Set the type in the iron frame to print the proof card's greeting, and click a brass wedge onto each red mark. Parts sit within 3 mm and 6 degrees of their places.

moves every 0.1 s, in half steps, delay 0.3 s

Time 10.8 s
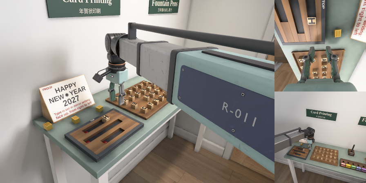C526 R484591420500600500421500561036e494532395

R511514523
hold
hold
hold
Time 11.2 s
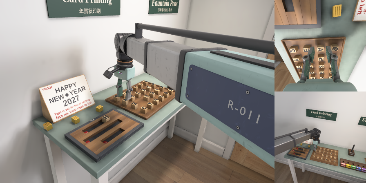C526 R490593431500600500421500561036e499534408

hold
R500516500
R500528500
R500532500
R500522500
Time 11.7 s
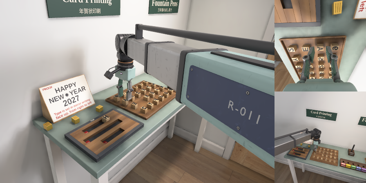C526 R490594432500600500421500561036e500535409

R500512500
hold
hold
R500500500500500500464
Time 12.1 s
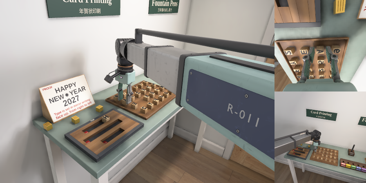C526 R490598432500600500421500561036e500538409

hold
hold
hold
hold
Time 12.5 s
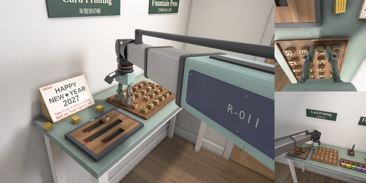C526 R490598432500600500421500561034e500539409

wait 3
R500488500
R498472496
R489454477
R476446450
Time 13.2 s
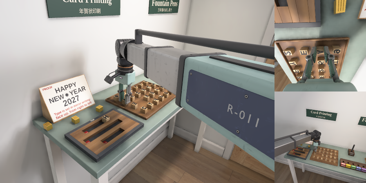C526 R490598432500600500421500561023e500539409

R459454415
R447472390
R439488374500502500500
R435496369
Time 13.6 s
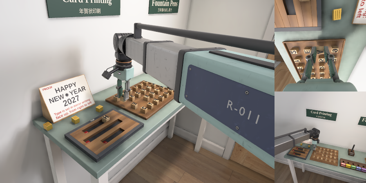C526 R488591428500600500421500561023e499534406

R437502375
R444506385498502501500
R458512413
R472514442
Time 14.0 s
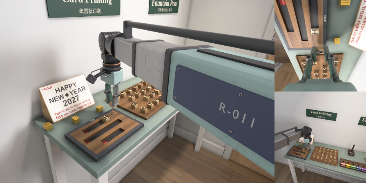C526 R478589408500600501421500561023e491530388

R485512469
R493508486
hold
hold
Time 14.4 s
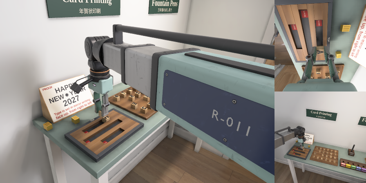C526 R471590394500600500422500562023e485532374

hold
R500508500
R501518502
R501526502
R501526502
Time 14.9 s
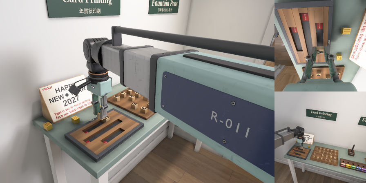C526 R471591393500600500422500562023e485532372

R500526500
R501522502
R504518503
R504514505
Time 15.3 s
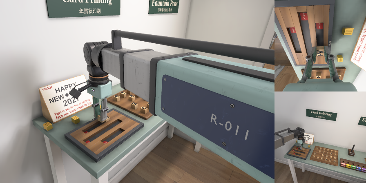C526 R471594393500600500422500562023e485535372

hold
hold
R501502502
hold
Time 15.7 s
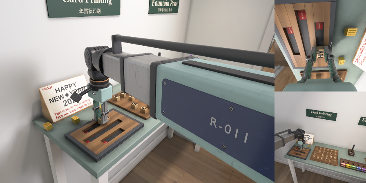C526 R471598393500600500422500562023e485538373

hold
R500502500500500500510
R500502500500500500507
hold
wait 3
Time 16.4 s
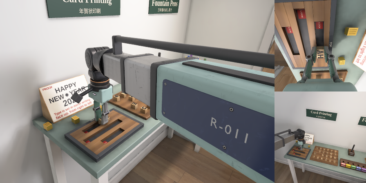C526 R471598394500600500421500562023e485538373

R500492500
R500480500
R506466517
R515458544
R527462578500500500506
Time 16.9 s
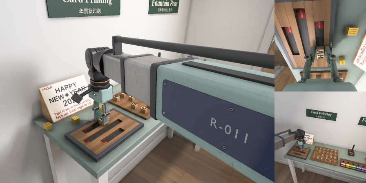C526 R471598394500600500421500562030e485538373

R537476609
R544488628
R546496638500498500500
R548498641
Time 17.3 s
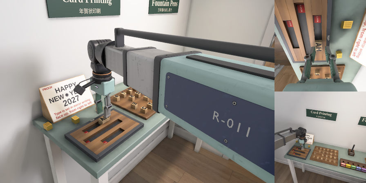C526 R473592399500600500421500562032e487533378

R548500641
R548500641
R548500641
R547502635502498499500
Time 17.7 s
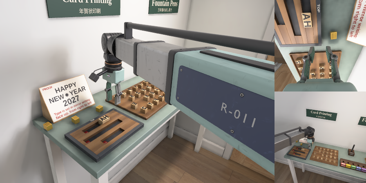C526 R481591421499600499421500561036e492532399

R544504628
R538510606
R525516575
R516516543
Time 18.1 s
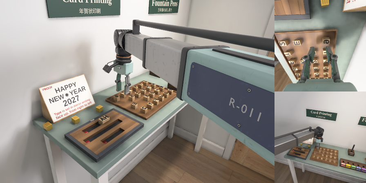C526 R489591444499600499421500561036e498532421

R507512519
hold
R501502502
hold
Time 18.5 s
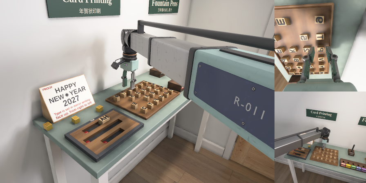C526 R494593458500600500420500561036e502534434

hold
R500514500
R500528500
R500530500
R500522500
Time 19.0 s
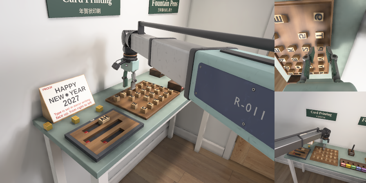C526 R494594459500600500420500561036e502535435

hold
hold
hold
R500502500500500500464
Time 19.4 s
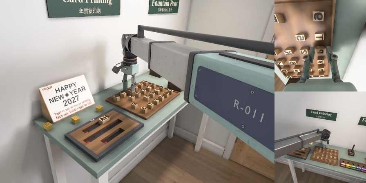C526 R494598459500600500420500561036e502538435

hold
hold
R500500500
hold
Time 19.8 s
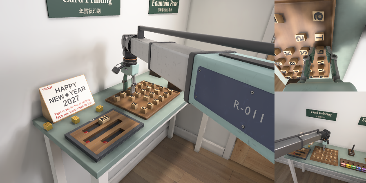C526 R494598459500600500420500561028e502539435

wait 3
R500488500
R498474496
R492456479
R484446457
R473454424
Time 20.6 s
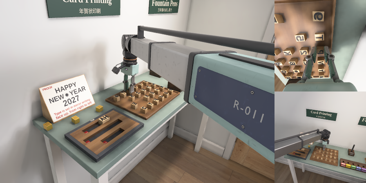C526 R494598459500600500420500561023e502539435

R461470397
R455486379
R454494371
R452498368
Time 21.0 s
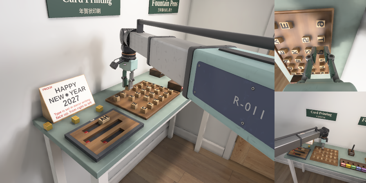C526 R493591455500600500420500561023e501532429

R452500368498502501500
R452500368
R452500368
R453500370
